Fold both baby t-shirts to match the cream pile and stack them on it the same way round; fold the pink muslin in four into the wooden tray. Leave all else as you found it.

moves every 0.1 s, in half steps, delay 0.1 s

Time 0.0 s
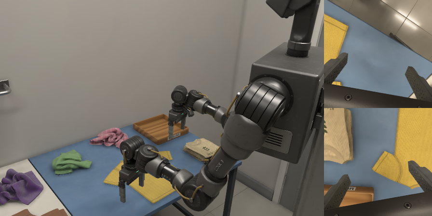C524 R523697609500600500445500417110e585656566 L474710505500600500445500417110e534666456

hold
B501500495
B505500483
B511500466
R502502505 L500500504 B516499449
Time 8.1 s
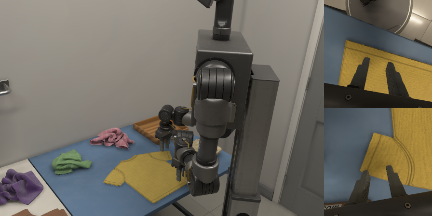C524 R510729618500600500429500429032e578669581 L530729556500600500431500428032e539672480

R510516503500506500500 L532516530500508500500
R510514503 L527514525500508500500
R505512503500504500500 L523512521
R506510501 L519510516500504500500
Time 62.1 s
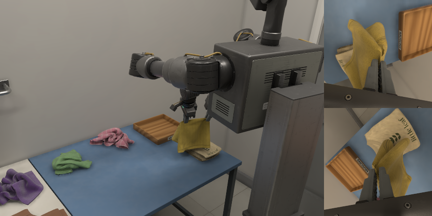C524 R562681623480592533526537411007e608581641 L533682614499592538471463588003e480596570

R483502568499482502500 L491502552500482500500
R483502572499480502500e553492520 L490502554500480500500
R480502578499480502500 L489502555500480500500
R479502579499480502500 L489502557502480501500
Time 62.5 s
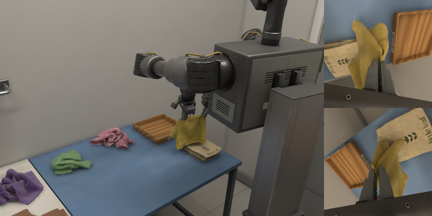C524 R559682637476593529536536414007e618580644 L532682625495593537460464584003e485596573

R479504579499478502500 L489502557503480499500
R480504578501478503500 L489504557503480499500
R480502573501480503500 L490504554503480499500
R482504565501482503500e504500500 L490504549502482501500e538498517
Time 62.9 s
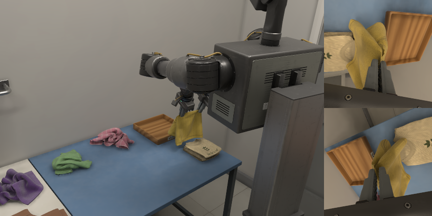C524 R555683652471592525548536420007e624581646 L530683636490592537448463577003e492597576

R484504557502484501500e500500500 L492504541502484501500
R488504545502486501500e504514500 L493504535502488501500
R491506531502490501500e511522501 L495506522503490499500
R496508521e511520501 L496506516
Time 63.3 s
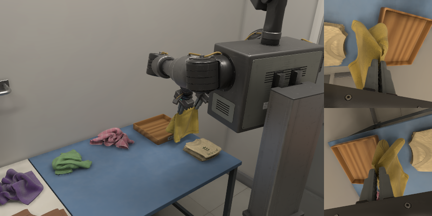C524 R552684663468592522556537426007e625583646 L528684644486592536441463571003e498597579

R498512508 L499512506500496500500
R501518498 L502516501
R504522493 L505522494
R506526492 L507526490
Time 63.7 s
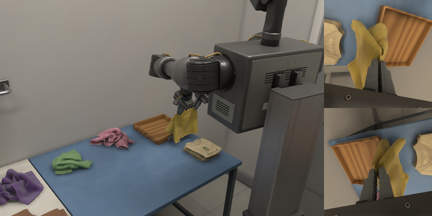C524 R552687665467592522557537427007e625587646 L528687646485592536439463570003e500600579

R509524491 L508526488
R511522488 L511520488
R513514484 L513512484
R515506481 L515508481
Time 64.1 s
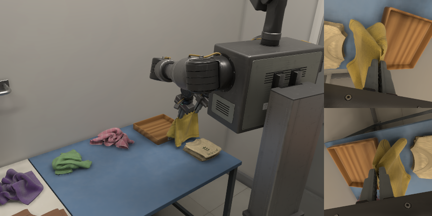C524 R553692663467592522557538427007e626590646 L530691644485592536439463570003e500603578

R519502476 L519504476
R523502473499498502500 L523502473502500501500
R516502481 L516500481
hold
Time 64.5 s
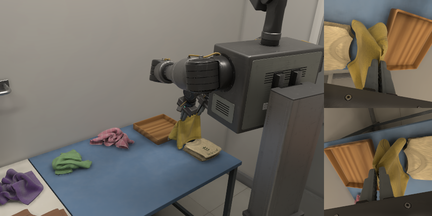C524 R557692658466592521557538427007e630590647 L534692639485592537439462570003e500604578

hold
hold
L498500499
hold
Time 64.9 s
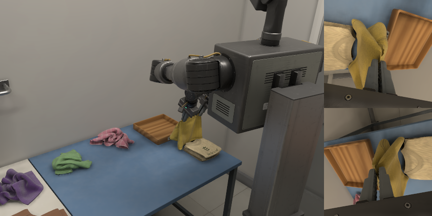C524 R557693658466592521557538427007e630590647 L534692639485592537439462570003e500604578

hold
R510500489502500501500 L510500489
R520500474e514494503 L519500476
R529502465502500501500 L529502465502500501500
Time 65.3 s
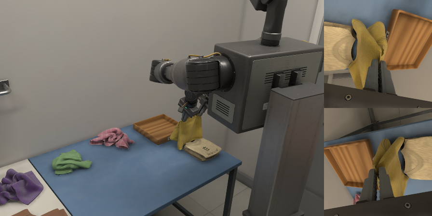C524 R559693657466592522557538427007e632590647 L535692637485592537439462570003e500605578

R531500462502500501500 L531502462
R531502462504500502500 L531504462502500501500e512506502
R529502465 L529502465503498504500
R525508468501500503500 L527506469
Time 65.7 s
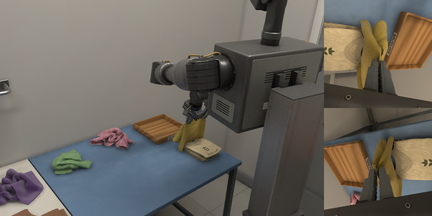C524 R564693649465591523557540428007e637590647 L541693630484591538440460569003e502606578

R527512469503502504500 L525512468503500504500
R525518470e533536497 L525518470504500502500
R525522470505500503500 L525522470505500503500
R525526470506500505500 L525526470506500505500
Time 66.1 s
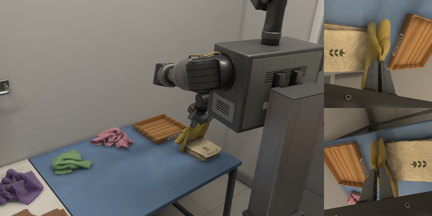C524 R570696643464590525555542428007e643596647 L546696624482590540440458568003e505610578

R524528472506500505500 L524526472506500505500
R524530472506500505500 L524530472506498505500
R521530473508500506500 L521532473506498505500
R521534473508500506500e543556482 L521534473508500506500
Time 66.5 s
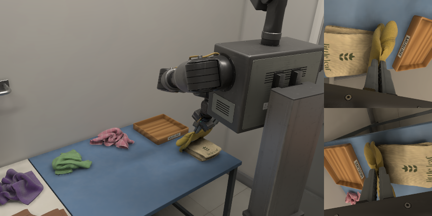C524 R574701638461587529554548430007e648604645 L551701618479587544442452566003e511616577

R521536473508500506500e546562476 L523536473508500506500
R522536475508500506500e541554478 L522536475508498506500
R520534474507500508500e534548477 L522534475508498506500
R520534474507500508500e540554471 L520534474508500506500
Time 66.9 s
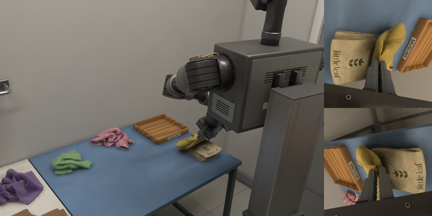C524 R578709632457584534551554433007e656615641 L555708613475584548443446563003e518623575

R519532476508502506500e542558466 L519532476508500506500
R521534477508502506500e540560462 L517534475508500506500
R519532476508500506500e529552465 L519532476508500506500e526542475
R519532476508500506500e525548465 L519532476506500505500e518550469
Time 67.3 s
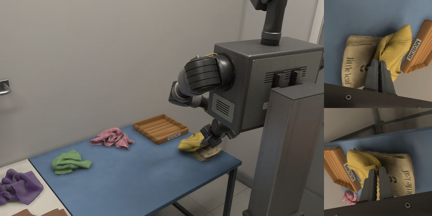C524 R582715628454580538548559435007e664626634 L559715608471580553446441560003e525630571

R515530479506500505500e524546463 L516530477506498505500e515548467
R514524482504500505500e521540468 L512524481507498504500e512536472
R512518486504500505500e512528477 L512520486505500503500e508526480
R509512491 L506512492e504516488
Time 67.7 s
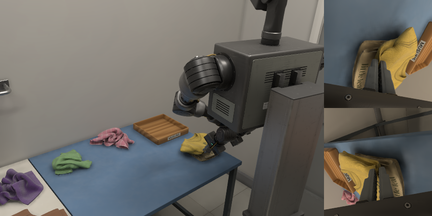C524 R586721624451577541546563438007e667633628 L562721604468576556447436556003e527638565

L502506496e501508494
hold
L500500500
hold
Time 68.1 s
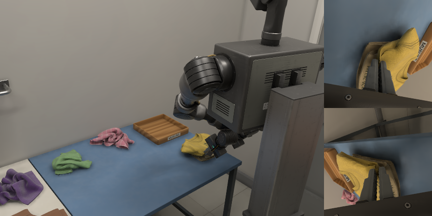C524 R587722623450576542546564438007e668634627 L563722603468576556448436556003e527639565

hold
hold
R495492504 L496492503
R492484507498500499500 L494484508498500499500e486500497
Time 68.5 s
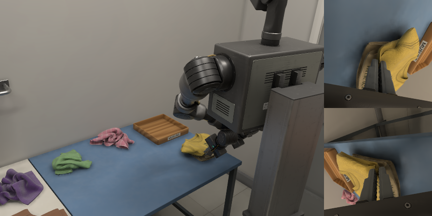C524 R586722623450576542546564438007e668634627 L563722604468576556448436557003e527639565

R490478511497500496500 L490478511
R490476511497500496500 L489476512496500498500
R489472512497500496500 L489472512
R488470514496500498500 L488470514497500496500
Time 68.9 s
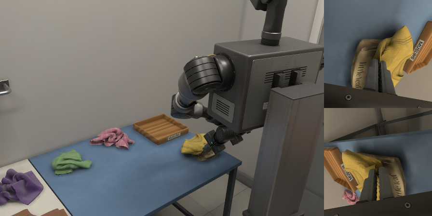C524 R584717625452578541547562437007e668630630 L561717606469578555447438558003e523638565

R487468516495500497500 L488468514497500496500
R485466517496500495500 L485466517497500496500
R483464516496500495500 L485466517495500497500e484480514
R483466516496498495500 L485466517495500497500e489458530
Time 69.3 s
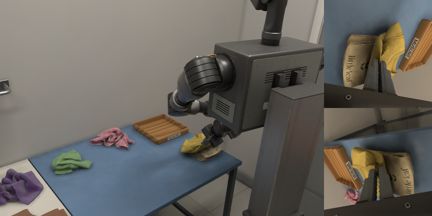C524 R581710628454580538548559435007e667624634 L558710609471580553446441560003e519635567

R485466517496498495500 L485466517495500497500e489444539
R486466518496500495500 L486466518496500495500e487446534
R484464519495502497500 L483464520496502495500e478446529
R479464519493502496500 L478464520494502495500e473442526
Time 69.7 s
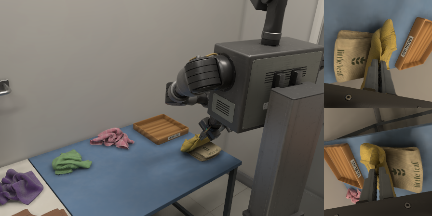C524 R578703632456582536550556434007e664619638 L555703613474582550444444562003e516625573

R474462516492502494500 L471462521493504496500e467436526
R471460517492504494500 L468460522491504495500e460430525
R468458517492504494500 L463458524492506494500e455422522
R468458519492506494500 L463456524492508494500e452416518
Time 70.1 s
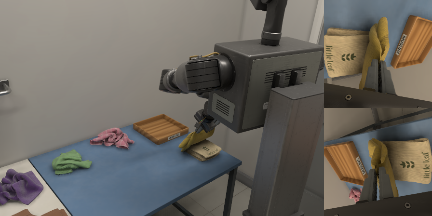C524 R573695636459586532550550430007e656612642 L549695617478586547445450566003e509611578

R466456518492506494500 L461456523492508494500e448424509
R465458516491508491500 L461458523489508494500e449446498
R465458516493508492500 L459458522489508494500e444458491
R468462515492508494500 L463462519492508494500e447464489
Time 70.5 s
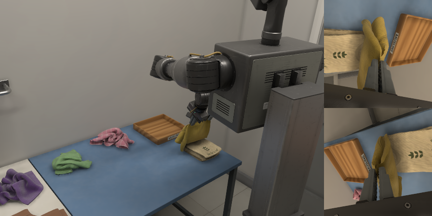C524 R566687639465589529549544424006e644604645 L541687622484589542447456573003e499599579

R471466512494506495500 L466466518494508495500
R475468510494506495500 L471470517494508495500
R480474508496504495500 L477474515496506495500
R485480508495504497500 L484480510497504496500
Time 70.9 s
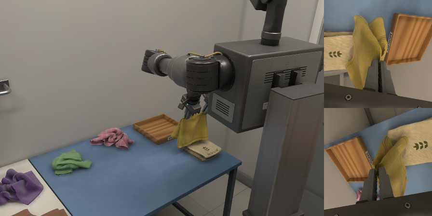C524 R561680642469591526547539421006e637599646 L535680625490591539449461577003e490593576

R491490504 L491488504
R497496501 L496494503
hold
hold
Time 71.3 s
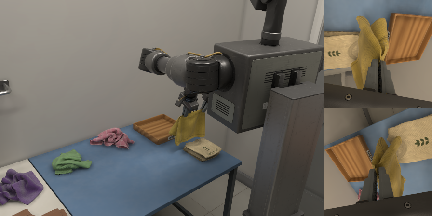C524 R560679642470592525546537420006e635597646 L534679626491592539449462577003e489592576

hold
hold
hold
B503500506
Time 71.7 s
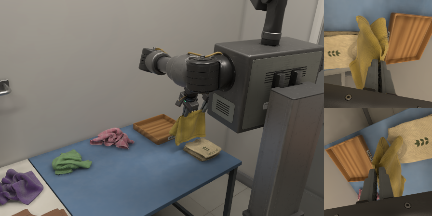C524 R560679642470592525546537420006e635597646 L534679626491592539449462577003e489592576

B509500519
R497500501 B518501536
L493504501498500499500 B526501552
L487504503 B532502563
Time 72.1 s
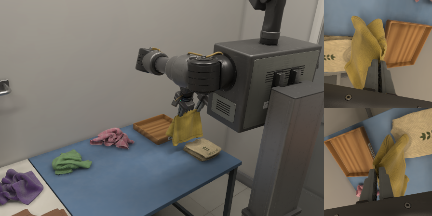C524 R545679643467592523553538424006e619597654 L521678625487592538443462572003e480592571

R489504503 B535502569
R494500499 B536502570
L502498496 B534502566
B529502558
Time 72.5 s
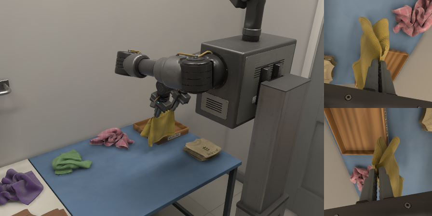C524 R509679643464592516568537436006e581597668 L489679620480592534429463560003e461592559

B523501546
R505498498 B515501529
L507498499 B507500514
R508498502
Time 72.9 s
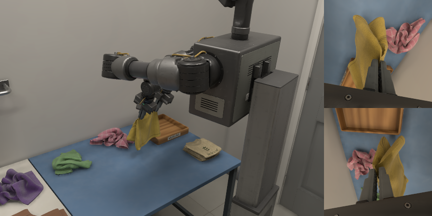C524 R493679640463592512573537443006e562597671 L475679615477592532424463553003e453592551

L511496501
hold
hold
L494502499
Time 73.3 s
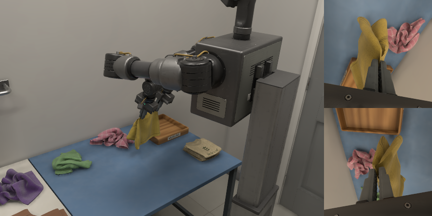C524 R495679640463592512573537443006e563597672 L477679615477592532424462553003e454592552

hold
hold
hold
hold
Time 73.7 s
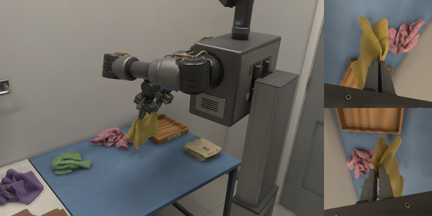C524 R494679640463592512573537443006e563598672 L476679615477592532424463553003e454592552

hold
hold
hold
hold
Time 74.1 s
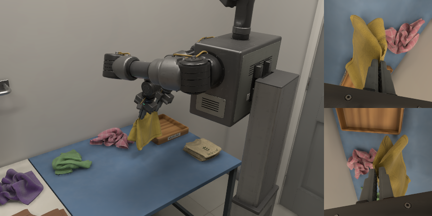C524 R494679640463592512573537443006e563598672 L476679615477592532424463553003e454592552

hold
hold
hold
hold
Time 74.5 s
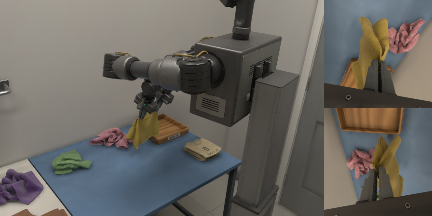C524 R494679640463592512573537443006e563598672 L476679615477592532424462553003e454592552

hold
hold
hold
hold
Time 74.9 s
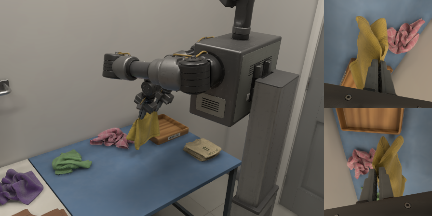C524 R494679640463592512573537443006e563598672 L476679615477592532424463553003e454592552

hold
hold
hold
hold
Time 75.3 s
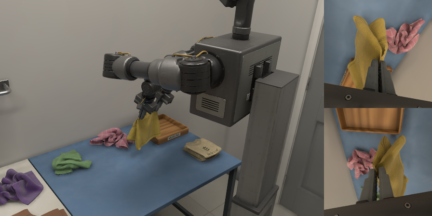C524 R494679640463592512573537443006e563598672 L476679615477592532424463553003e454592552

hold
hold
hold
hold
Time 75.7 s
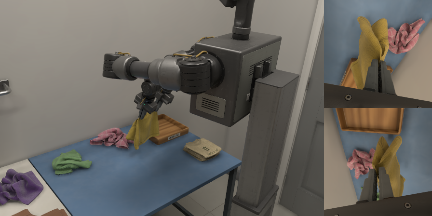C524 R494679640463592512573537443006e563598672 L476679615477592532424463553003e454592552

hold
hold
R494502495500504500500 L490502497500504500500
R486506488502508501500 L479506493502508501500
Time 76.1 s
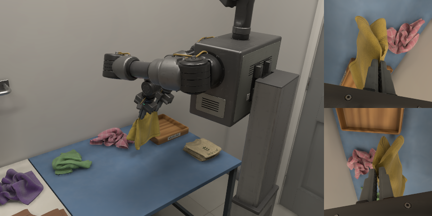C524 R494679639463592513573537442006e562598671 L476679615477592532424462554003e453592551

R478510482502510501500 L467510490502510501500
R473510479502514501500 L462510487502512501500
R470510475504516502500 L457510487502514501500
R470512475504516502500 L457512487503516504500
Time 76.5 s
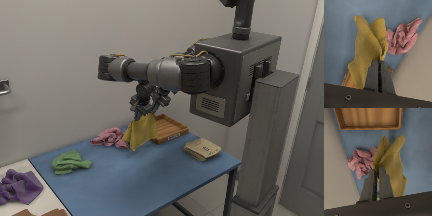C524 R489681636463591517567539437006e555600666 L469681613479591535429461559003e448592545

R469514477503514504500 L459514488503516504500
R471514478503516504500 L459514488503516504500
R474516480503514504500 L463514490504514502500
R478518482502512501500 L466518492504510502500
